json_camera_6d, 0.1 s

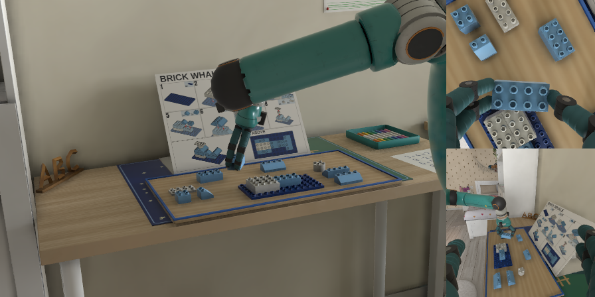R 513 -315 1432, -98 19 -3, -9 -32 94, 126, tips 0 -75 146, 12 74 147, -12 74 147. L 33 24 1392, -24 92 32, 22 -27 94, 57, tips 0 37 145, 12 -37 146, -12 -37 146. Base. Camera 1228, -5 -96 -27
{"right": {"position": [0.513, -0.315, 1.432], "rotation": [-0.165, -0.928, -0.333, -0.092, -0.322, 0.942], "gripper": 0.126, "thumb": [0.000, -0.075, 0.146], "index": [0.012, 0.074, 0.147], "middle": [-0.012, 0.074, 0.147]}, "left": {"position": [0.033, 0.024, 1.392], "rotation": [-0.946, -0.295, 0.131, 0.216, -0.275, 0.937], "gripper": 0.057, "thumb": [0.000, 0.037, 0.145], "index": [0.012, -0.037, 0.146], "middle": [-0.012, -0.037, 0.146]}, "base": [0.000, 0.000, 0.000]}

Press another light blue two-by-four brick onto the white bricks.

{"right": {"position": [0.513, -0.316, 1.432], "rotation": [-0.165, -0.928, -0.334, -0.092, -0.322, 0.942], "gripper": 0.126, "thumb": [0.000, -0.075, 0.146], "index": [0.012, 0.074, 0.147], "middle": [-0.012, 0.074, 0.147]}, "left": {"position": [0.074, 0.033, 1.384], "rotation": [-0.969, -0.213, -0.129, -0.070, -0.264, 0.962], "gripper": 0.043, "thumb": [0.000, 0.010, 0.137], "index": [0.012, -0.015, 0.142], "middle": [-0.012, -0.015, 0.141]}, "base": [0.000, 0.000, 0.000]}
